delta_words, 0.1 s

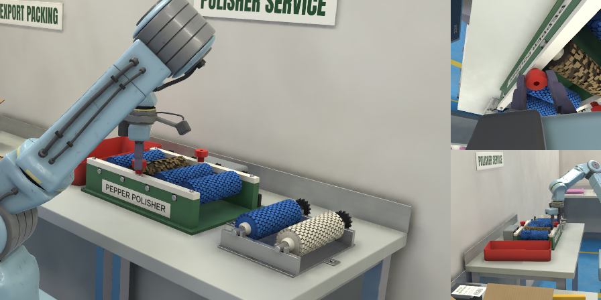R -160 304 1159, 0 100 0, -9 0 100, 30. Camera 404, 2 22 98, 100 -7 0

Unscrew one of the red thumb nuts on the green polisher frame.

R right 4 down 2 away 1 ccw 18 close 29
